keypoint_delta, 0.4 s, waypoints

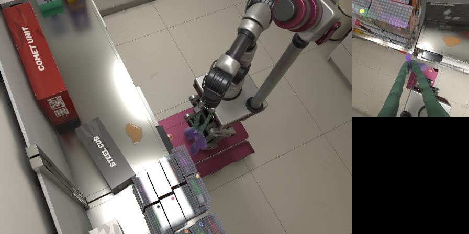R 206 1203 471, -12 95 -30, -84 7 54, 2. Camera 1837, 9 91 39, 100 -10 0

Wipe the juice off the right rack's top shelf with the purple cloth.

R429449493478500510489498509
